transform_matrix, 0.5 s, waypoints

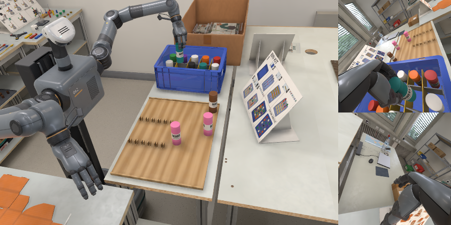R 481 -478 1229, -1 0 -100, 87 -49 -1, 96, tips 17 -13 122, 29 106 123, 6 107 125, -18 107 121. L 396 578 1143, 0 0 -100, -70 72 0, 36, tips 16 -19 123, 26 -72 125, 6 -71 124, -14 -42 57. Camera 957 -864 1895, -33 70 -63, 93 36 -8
right matrix: 0.491 0.871 -0.005 0.481 0.871 -0.491 0.005 -0.478 0.002 -0.007 -1.000 1.229; gripper: 0.096; thumb: 0.017 -0.013 0.122; index: 0.029 0.106 0.123; middle: 0.006 0.107 0.125; ring: -0.018 0.107 0.121
left matrix: -0.717 -0.697 0.001 0.396 -0.697 0.717 -0.002 0.578 0.001 -0.003 -1.000 1.143; gripper: 0.036; thumb: 0.016 -0.019 0.123; index: 0.026 -0.072 0.125; middle: 0.006 -0.071 0.124; ring: -0.014 -0.042 0.057

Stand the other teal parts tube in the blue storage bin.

right matrix: 0.491 0.871 -0.005 0.481 0.871 -0.491 0.005 -0.479 0.002 -0.007 -1.000 1.228
left matrix: -0.715 -0.699 0.009 0.395 -0.699 0.715 -0.013 0.579 0.003 -0.015 -1.000 1.079; gripper: 0.021; thumb: 0.018 -0.039 0.119; index: 0.025 -0.060 0.123; middle: 0.006 -0.063 0.122; ring: -0.013 -0.042 0.057
